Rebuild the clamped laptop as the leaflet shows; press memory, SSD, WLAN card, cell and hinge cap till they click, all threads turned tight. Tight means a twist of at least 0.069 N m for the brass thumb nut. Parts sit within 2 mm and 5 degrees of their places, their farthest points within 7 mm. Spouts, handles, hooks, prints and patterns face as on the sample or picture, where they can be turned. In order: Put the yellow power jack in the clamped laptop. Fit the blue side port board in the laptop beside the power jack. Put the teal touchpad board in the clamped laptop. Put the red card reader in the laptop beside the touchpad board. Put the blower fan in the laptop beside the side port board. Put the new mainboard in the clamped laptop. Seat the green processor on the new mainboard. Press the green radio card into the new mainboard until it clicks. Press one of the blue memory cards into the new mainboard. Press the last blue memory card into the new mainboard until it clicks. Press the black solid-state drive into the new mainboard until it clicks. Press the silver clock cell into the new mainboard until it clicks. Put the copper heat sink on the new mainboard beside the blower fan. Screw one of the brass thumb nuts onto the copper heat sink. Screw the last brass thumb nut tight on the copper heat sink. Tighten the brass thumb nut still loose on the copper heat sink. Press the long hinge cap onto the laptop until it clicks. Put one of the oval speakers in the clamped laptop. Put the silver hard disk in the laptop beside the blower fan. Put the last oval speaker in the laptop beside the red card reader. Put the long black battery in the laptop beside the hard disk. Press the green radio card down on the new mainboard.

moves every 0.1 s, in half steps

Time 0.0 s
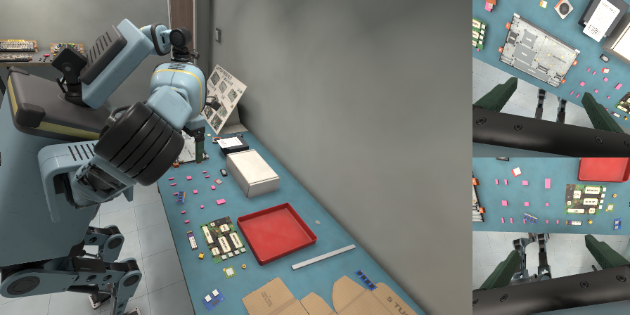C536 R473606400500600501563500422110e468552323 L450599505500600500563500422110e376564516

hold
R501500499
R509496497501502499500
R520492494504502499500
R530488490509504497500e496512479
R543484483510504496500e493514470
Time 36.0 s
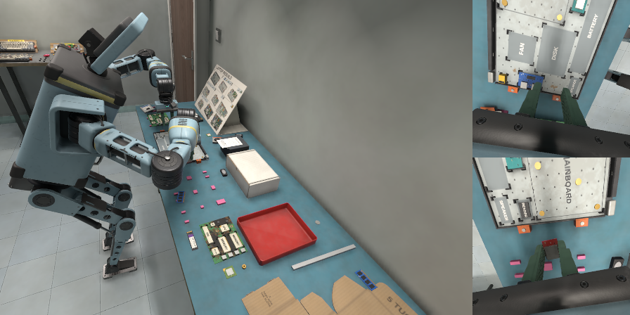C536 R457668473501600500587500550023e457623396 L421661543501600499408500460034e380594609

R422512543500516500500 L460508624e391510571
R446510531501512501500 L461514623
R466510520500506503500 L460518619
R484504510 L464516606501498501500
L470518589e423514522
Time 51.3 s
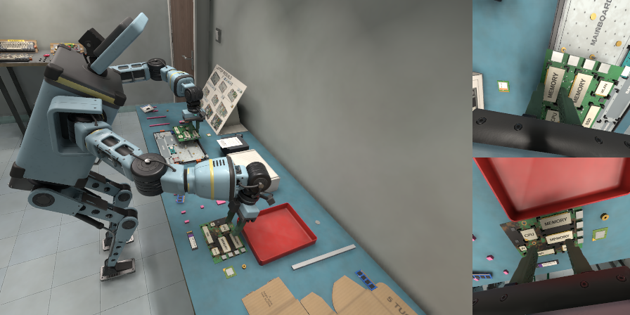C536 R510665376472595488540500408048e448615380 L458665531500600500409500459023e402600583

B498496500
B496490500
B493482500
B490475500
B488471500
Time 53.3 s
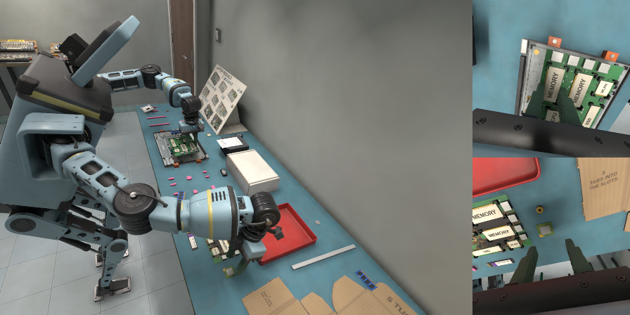C536 R512665344472595488540500408048e450615347 L460665498500600500409500459023e404600551

R499512501 L511508509
R494526503 L523518514
R491542506500498500500 L528524517
R489552506 L528520517
R489550503 L517512511
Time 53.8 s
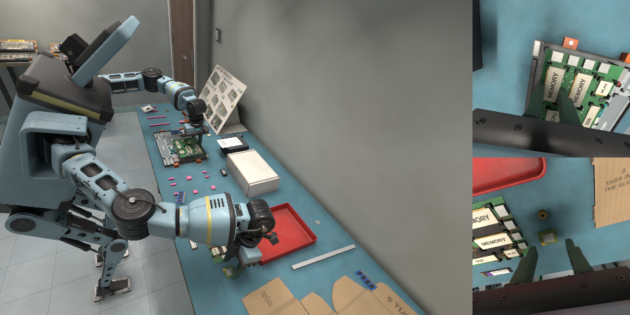C536 R510675345472595487541500409048e448618346 L466670502500600500409500459023e405604549

R490540501501498501500
R493524501
R497514500500500500500
R499506499
hold
hold
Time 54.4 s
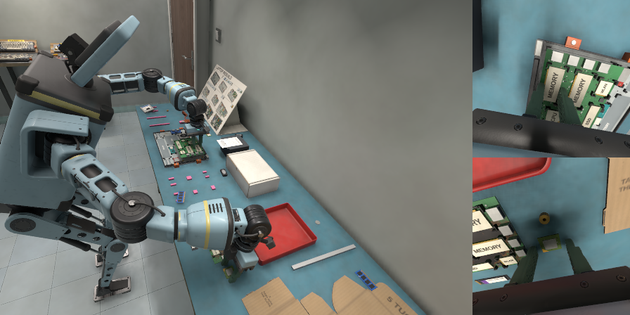C536 R509679345472595487541500409048e447620345 L466670502500600500409500459023e405604549

hold
R499506499499500501460
R499506499499500501460
R499506499500500500460
R500506494500500500467
hold
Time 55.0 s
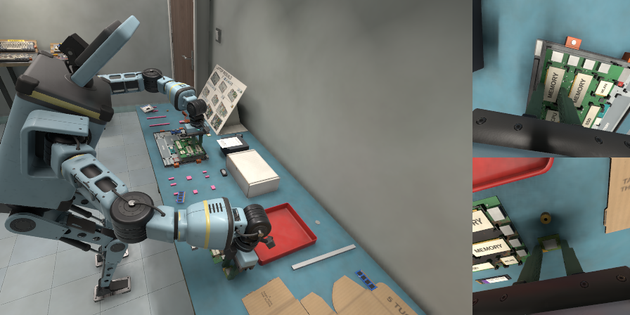C536 R509679346472595487541500409032e447620345 L466670502500600500409500459023e405604549

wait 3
L500500500
L501502499
L501508499
L500514497501500501500
L499516499
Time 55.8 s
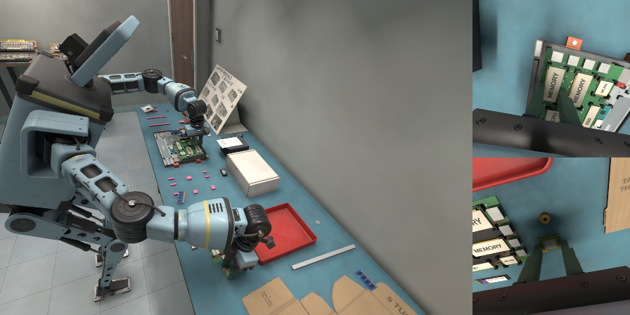C536 R509679346472595487542500409032e448620345 L466672502500600500409500459023e405605549

L500516500
L500516500
L501514499
L501510499
L500506500
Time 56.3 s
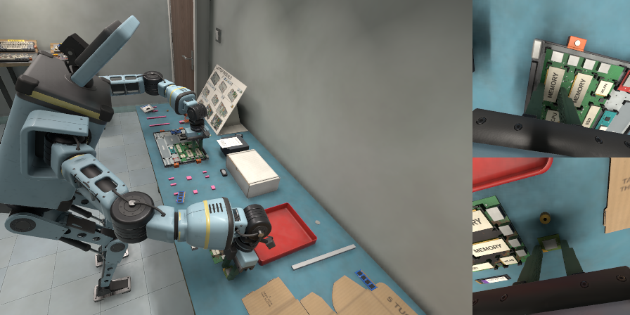C536 R509679346472595487542500409032e448620345 L466676502500600500409500459023e406608548

L500504500
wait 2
L500502500
L500500500500500500510
L500500500500500500508
hold
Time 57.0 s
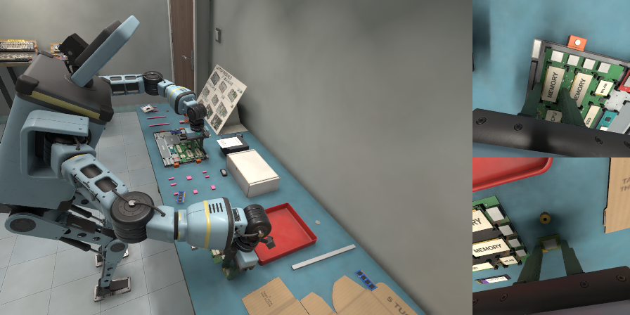C536 R509679346472595487542500409032e448620345 L466676502500600500409500459031e405608549

L501500499
hold
R500502497 L501494499
R500496500 L500486500
R497480506 L500470503500502500500e499474501
R494464520 L500456511501506499500e496470507
R486454542 L504444535503516497500e486466520
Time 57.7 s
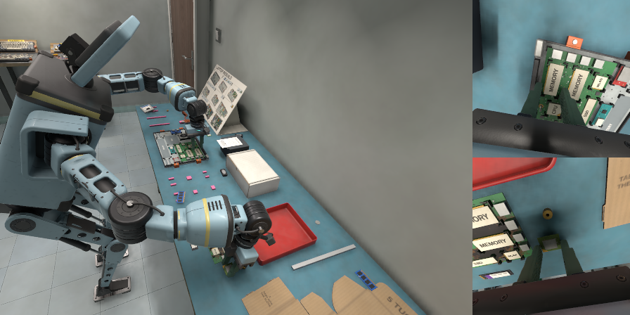C536 R508675347472595487542500409032e447619344 L466670503501600501408501461031e405604550

R478452566 L507440561504530496512
R473460592 L511440591507546493500
R464476609 L511456613510556493500
R462486619 L515458629511562492500
R461494623e506506511 L515464634513566490500e456484555
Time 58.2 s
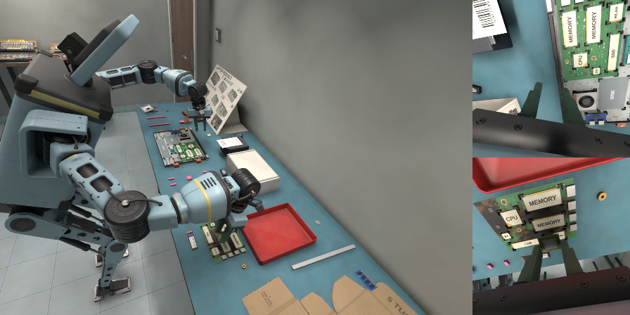C536 R500666372472595486542499409032e447617344 L469656528508600506400508503038e396597562

R461498626e522506528 L515470637516568493500e454486548
R461496623e528506537 L515476634517568494500e460494542
R462498624e529496541 L516482636520568494500e463500539
R461500623e532496550 L515490637523568494500e467506532
R460498624e535492558 L513492625521562496500e474508525
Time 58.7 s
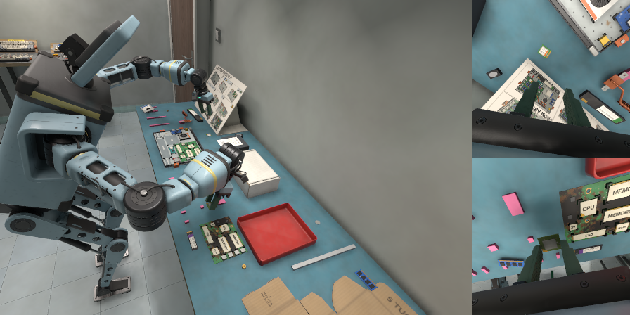C536 R489666405472595487542499409032e454618354 L473650565520597513422508562043e386596573

R461498623e535492564 L512496606518554499500e483506520
R461498623e533496571 L508500576516538499500
R461500623e532488578 L505498548510524499500
R462500621e531488588 L503498523504512499500
R462500621 L501500507
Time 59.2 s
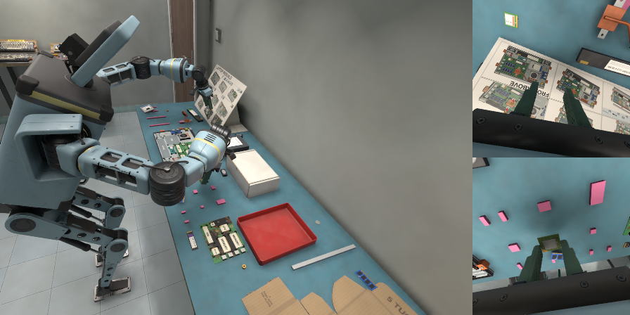C536 R479665438472595486542499409032e463615374 L475649583526595516445500584043e383597575

R460502624
R461502623
R462502621
R461502623e498500609
R461502623e491494616
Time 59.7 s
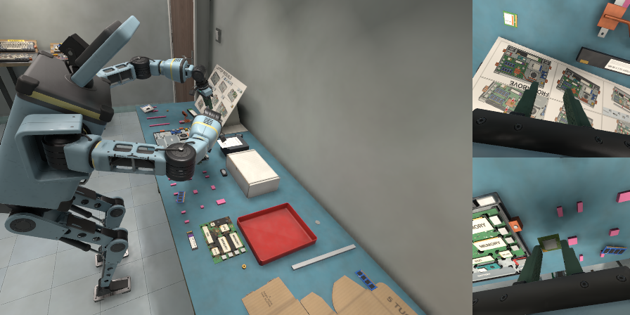C536 R468666471472595486542499409032e465617403 L475649583526595517445500584043e383597576

R462502624e481496617
R462506621e471500619
R462506619e461500617
R465508607e454502607
R471510590e453500592
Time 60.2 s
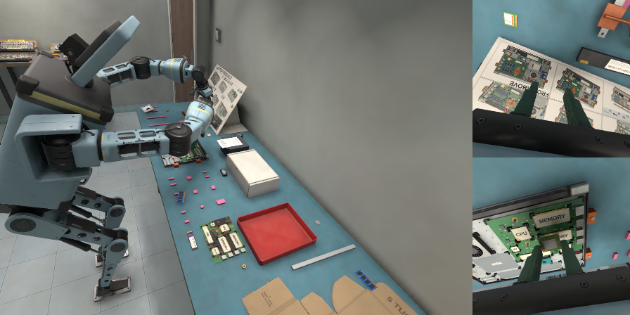C536 R458667503472595486542499409032e456616435 L475649583526595517445500584043e383597576

R481510564e461498566
R490508538
R496504518
R500502506
hold
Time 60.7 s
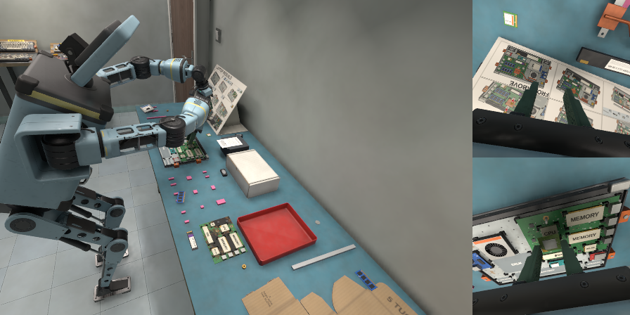C536 R454669513472595487542500409032e450616445 L475649583526595517445500584043e383597576

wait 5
L499500501
hold
hold
hold
R500508500
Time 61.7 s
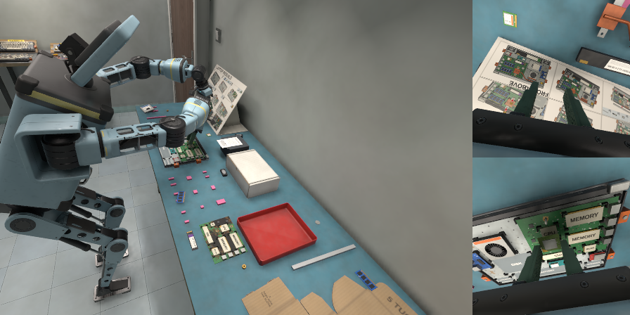C536 R455669513472595487542500409032e450616445 L475649584526595517445500584043e383597576

R501518501
R503526500
R503526500
R503520500
R500512500
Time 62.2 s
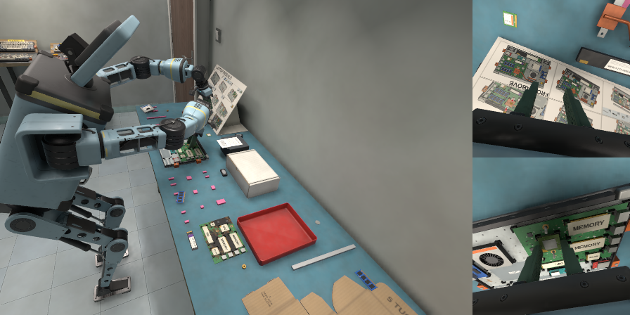C536 R455674513472595487542500409032e449619445 L475649584526595517445500584043e383597576

hold
hold
R500502500
R500500500500500500510
R500500500500500500505
hold
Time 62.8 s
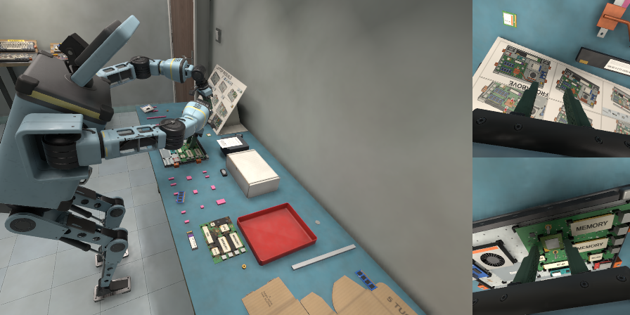C536 R455675513472595487542500409037e449619446 L474650584526595517445500584043e383597576

hold
hold
R501494499
R500488497 L501500499
R501472496 L501504487
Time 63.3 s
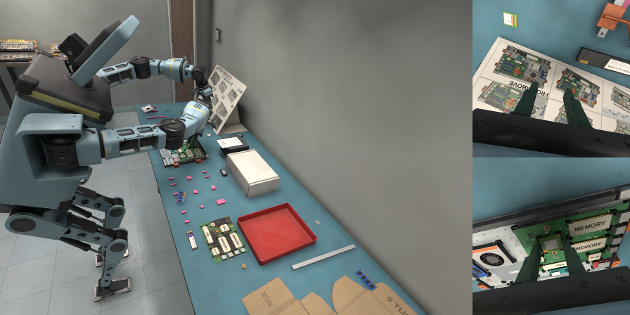C536 R455674513472595487542500409036e449619445 L475649584526595517445500584043e383597576

R500460489501496499500 L502512473
R502450467504488499500 L502524451
R503452443506480497506e543474432 L502538431
R505462417510472496500 L502550414
R505474397513462496500 L502558405
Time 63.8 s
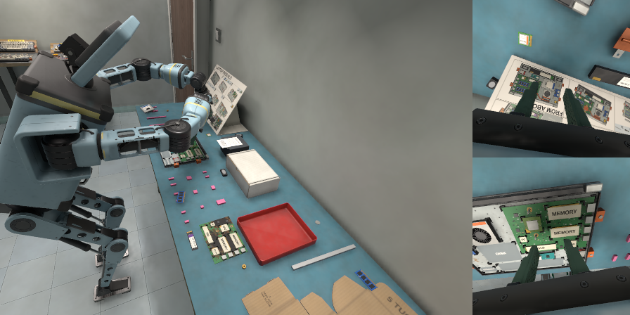C536 R456662501476596488554503416043e458614431 L475657569526595517445500584043e385600574

R504484381516456496500 L503556412
R505490371514452494500 L502552425e523516480
R505496369513450493500 L500538446e521508482
R504502367513450493500 L500524466
R505508369511450492500e494500360 L500514486
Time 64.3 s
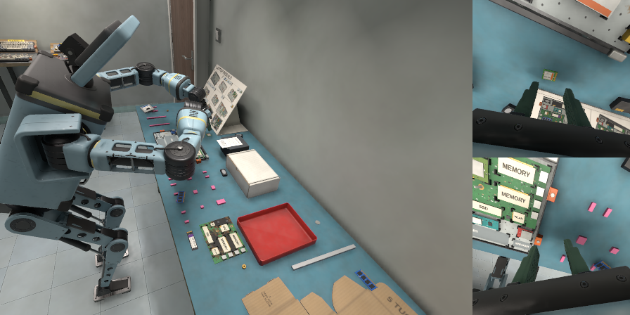C536 R457660468487599494585508447043e466615394 L476669552526595517445500584043e390604570

R507512367510450493500 L500506494
R507516370509450492500
R505518371507450490500
R504520384506454492500
R503518401504462493500
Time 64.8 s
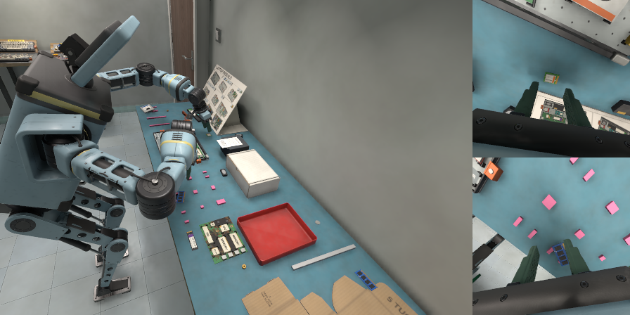C536 R459664434497600498599503490043e456616357 L476670551526595517445500584043e390604570

R503514429503474494500
R502510453501482496500
R502504479
hold
hold
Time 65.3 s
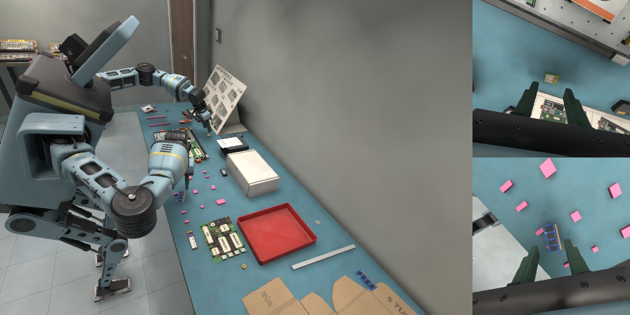C536 R460666422501600500600499505043e449616346 L476670551526595517445500584043e390604570

R500500500
L500502500
L504512501
L510526504
L513538507
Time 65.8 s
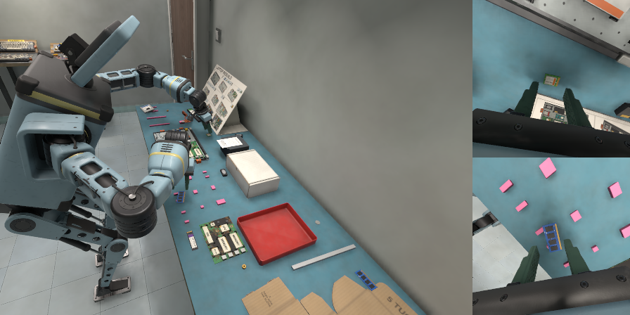C536 R460666422500600500600500505043e449616346 L477673552526595516445500584043e391606569

L513542507
L508534506
L506520503
hold
hold
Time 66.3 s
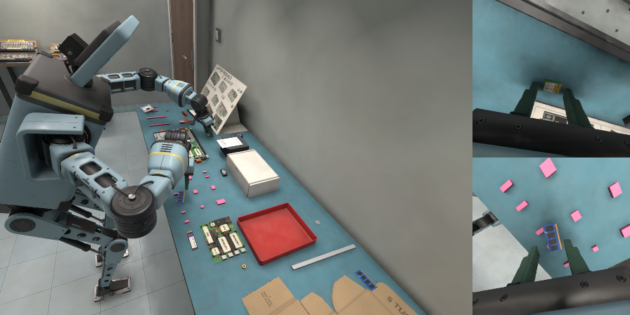C536 R459666422501600500600499505043e449615346 L478679552526595517445500584043e393610568

L501506501500500500460
L501506501500500500460
L503506500500500500460
L501506499
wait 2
L500500500
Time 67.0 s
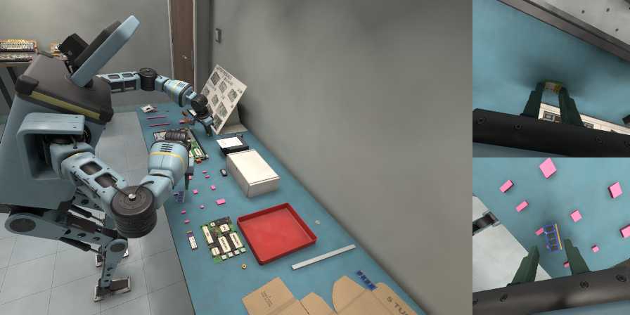C536 R459666422500600500600500505043e449616346 L479679553526595517445500584027e393610567

L500494497
L496478490500502500500
L492460477
L482452456500502500500e494464503
L471454431500504500500e497462500
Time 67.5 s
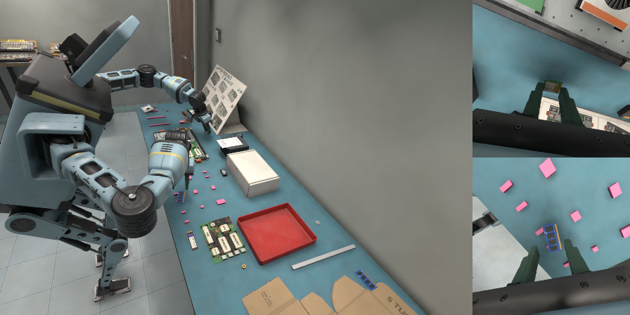C536 R460666422500600500600500505043e449615346 L476670546527595517447500585027e392606568

L460464405500508500500e503468494
L451478388500508503500e511480486
Re500494500 L450488381499508501500e519484479
L449498377499508501500e524486468
L450500378500510500500
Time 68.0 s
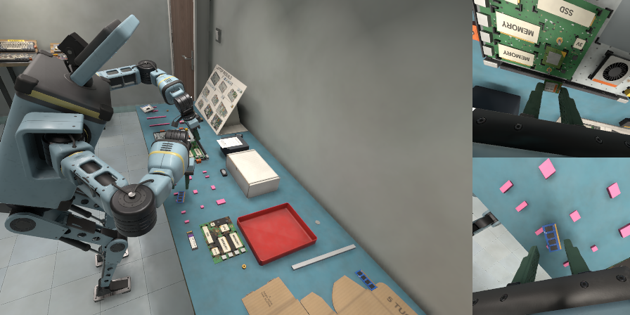C536 R460666422501600500600499505043e449614346 L463666515528595515453500588027e395599564

L447510378500510500500
L454510391499508501500
L461508406499506501500
L472510435500504500500
L482508459
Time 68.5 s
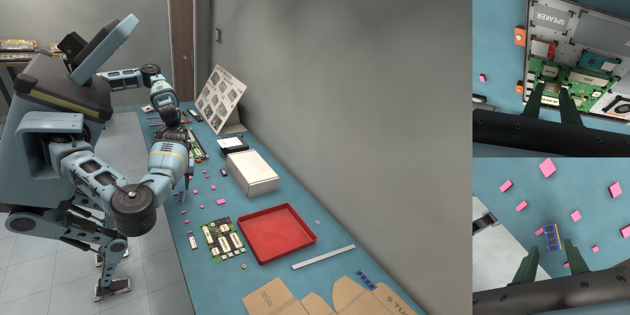C536 R460666422500600500600500505043e449614346 L452669491528595513459500591027e403600552

L493504482500502500500
L499502496
hold
hold
R501516499 L499508499
R501532496 L499516499
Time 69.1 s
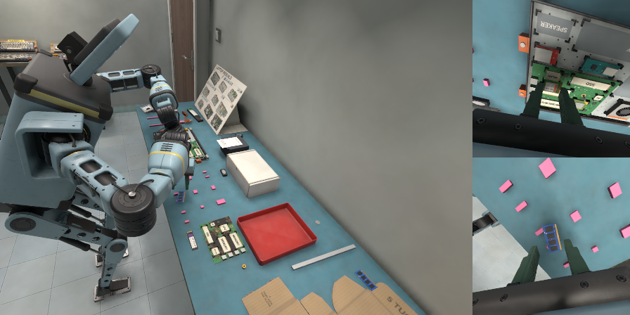C536 R460667422501600500600499505043e448614346 L452670490528595513459500591027e404601551

R501548496 L497522497
R503552497500498500500 L497524497
R503540497 L497520497
R501522499 L500512500
hold
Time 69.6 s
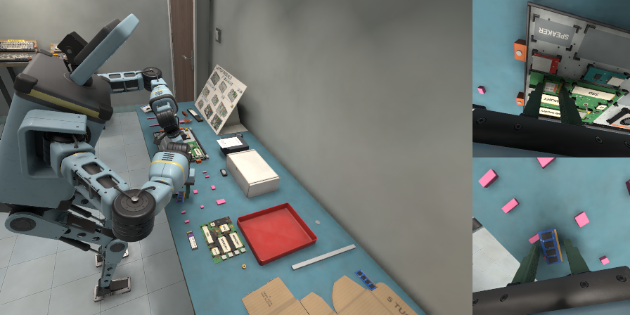C536 R460678421500600500600500506043e448618345 L451674489529595513459500591027e404604550

R500502500
R500500500500500500460
R500500500500500500460
R500500500500500500460
hold
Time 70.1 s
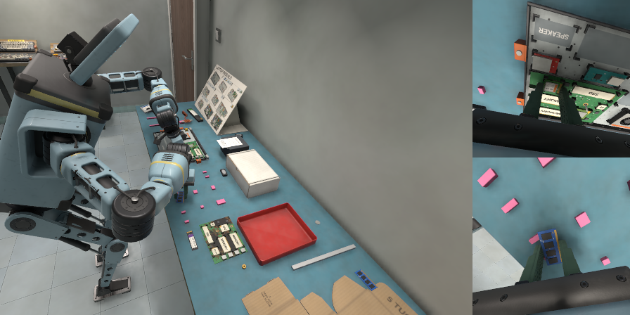C536 R460678421500600500600500506027e448618345 L451674489529595513459500591027e404604550

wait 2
L499514501
L501522501
L503530503
L503536503
L503538503
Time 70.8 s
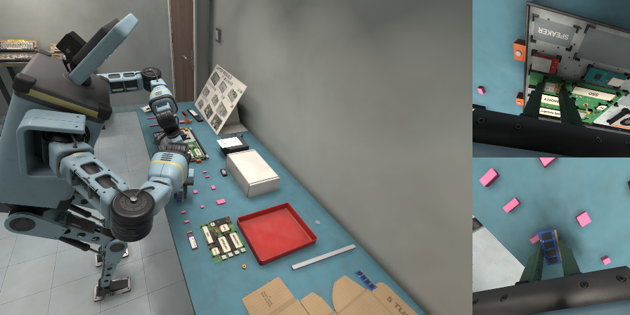C536 R460678421501600500600499506027e448618345 L451674489529595513459500591027e404604550

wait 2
L503536503
L503528503
L501518501
L500506500
L497498500
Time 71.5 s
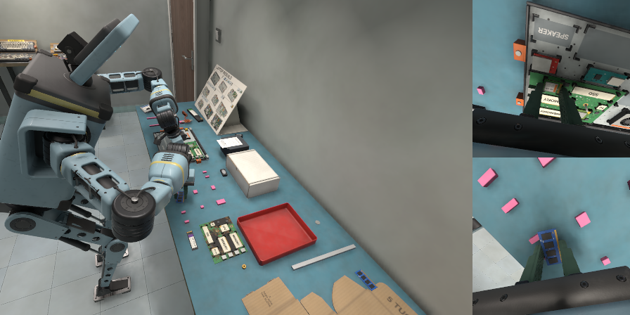C536 R460678421500600500600500506027e448618345 L451674489528595513459500591027e404604550

L499496499
hold
hold
L499498499
L499500499500500500510
L497500500500500500505
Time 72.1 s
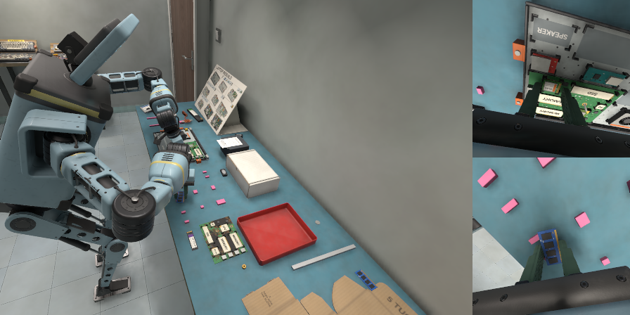C536 R460678422500600500600500506027e448618345 L451674489529595513459500591037e404604550

L500500497
L501496501
L500488500
R500496500 L497474500497498500500
R501490501 L493462496496494501500
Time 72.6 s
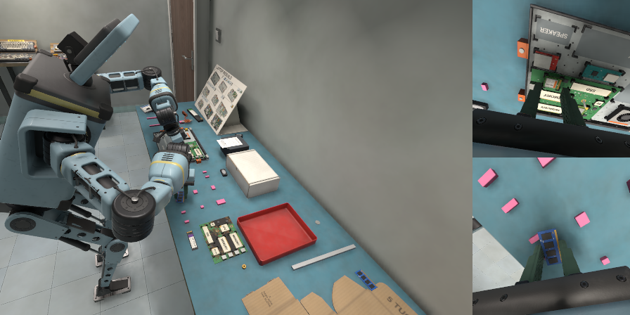C536 R460678421500600500600500506027e448618345 L451670489528595512458501591032e404603551

R501478510 L477456489493482504500e497470500
R501468521500498500500 L456458478489468506503e497474500
R504462544500494500500 L432470468483450508500
R507462569500490500500 L414488458479436513500
R511470596500486500500 L403502453477428517500
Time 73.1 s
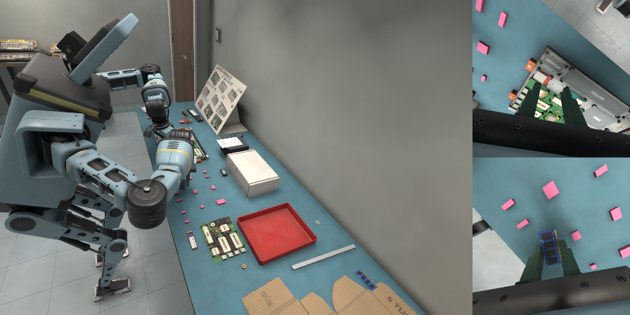C536 R461669433500600500599500511027e454617354 L434663481517598507425508565035e404599551

R512478615500484500500e554498612 L401510451480424517500e509518489
R512486626500482500500e549496623 L408514456484430518500e510518487
R513492627500482500500e537498626 L421516463489440517500e509520486
R513498627500482500500e526500626 L444514474493456513500
R513502627501482499500e515500626 L465508481494472508500
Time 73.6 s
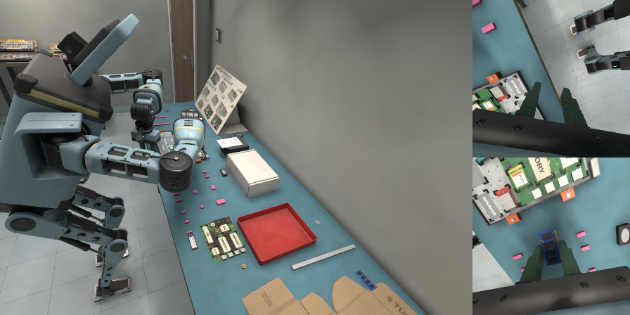C536 R464666467500600499596501527027e465616387 L414666471501600501401501517035e406604548

R513510627501482499500e503504623 L483504491499486504500
R512512623501484499500e494502619
R511516610501486499500
R511514593501486499500
R508512565503490500500
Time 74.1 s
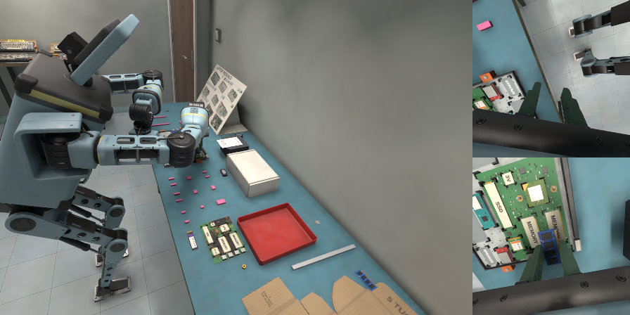C536 R467669496500600499591500540027e463617417 L413666471500600501401500513035e406605547

R507510541503494500500
R506506517
hold
hold
R500502500
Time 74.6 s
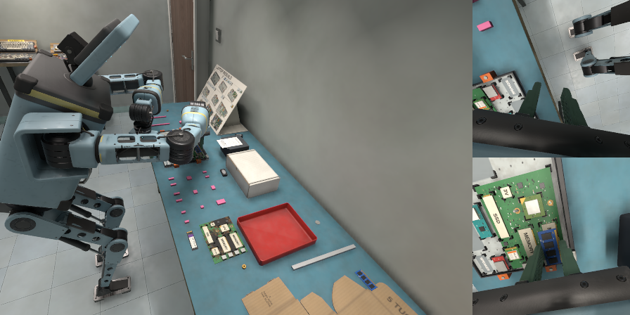C536 R467670499500600500591500542027e461617422 L413666471500600501401500514035e406605547

hold
R500508503
R500516503
R500524506
R499526507
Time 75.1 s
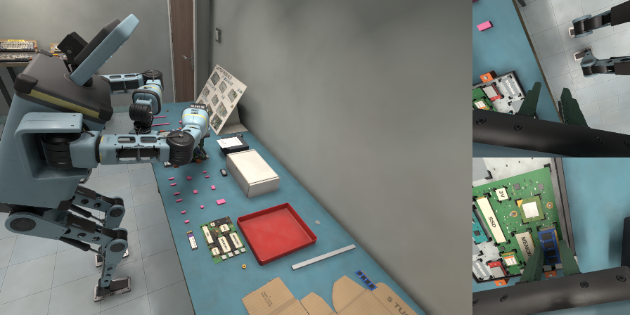C536 R467674500500600500591500542027e461619423 L413666471500600501401500514035e406605547

R499518504
R500510503
hold
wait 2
R500514500
R500524500
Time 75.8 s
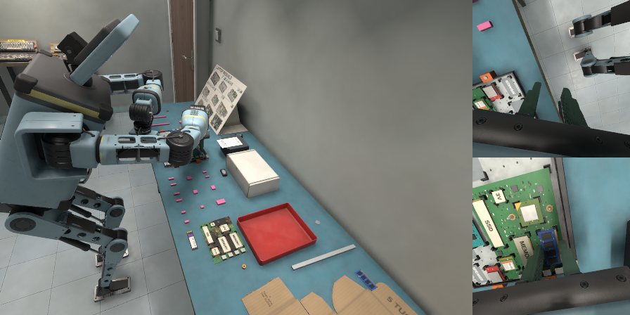C536 R467676501500600500591500542027e460621424 L413666470500600501401500514035e406605547

R500532500
R499540499
L503502500499500501500
hold
R499542499 L504500501
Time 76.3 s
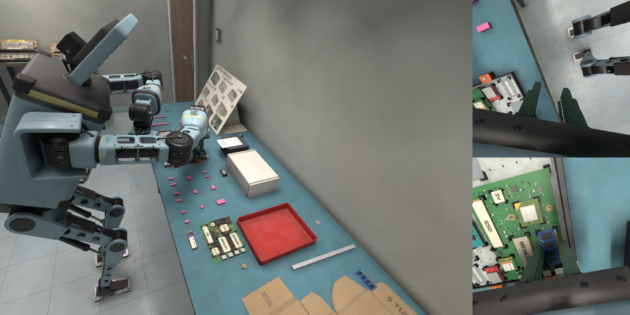C536 R467676501501600500591499542027e460621424 L412666470500600500401499514035e406606547

R499540499
R499530499
R499520499
R499510499 L503500503
R499500499e501492499
R499498499
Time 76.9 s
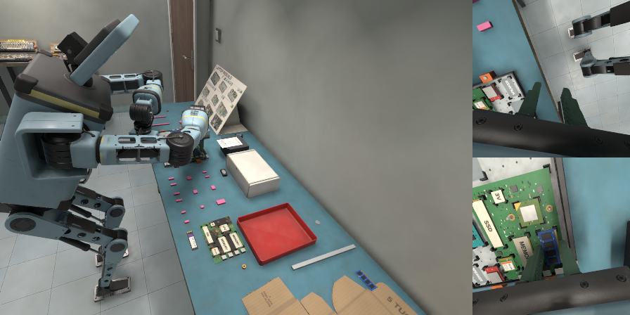C536 R467676501500600500591500542027e460620424 L413666471499600500401499513035e406605547

hold
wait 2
R499500499
R500500500500500500510
R499502499500500500507
hold
